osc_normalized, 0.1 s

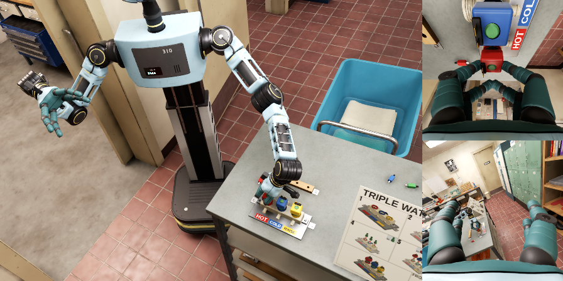R 473 -216 1408, 65 75 -7, 69 -63 -35, 112, tips 19 -66 131, 19 66 131, -19 66 131, -19 -66 131. L 510 344 971, -21 -36 -91, 87 -50 -1, 26, tips 18 20 129, 19 -22 130, -19 -5 125, -19 4 125. Base. Camera 1210 337 2080, -65 -13 -75, -3 99 -15

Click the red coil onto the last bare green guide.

[0.000, 0.003, 0.000, 0.000, 0.000, 0.000, -1.00, 0.000, 0.000, 0.000, 0.000, 0.000, 0.000, 0.000, 0.000, 0.000, 0.000, 0.000, 0.000, 0.002, -0.001, 0.009, 0.000, 0.000, 0.000, 0.80, 0.000, 0.000, 0.000, 0.000, 0.000, 0.000, 0.000, 0.000, 0.000, 0.000, 0.000, 0.000, 0.000, 0.000, 0.000]
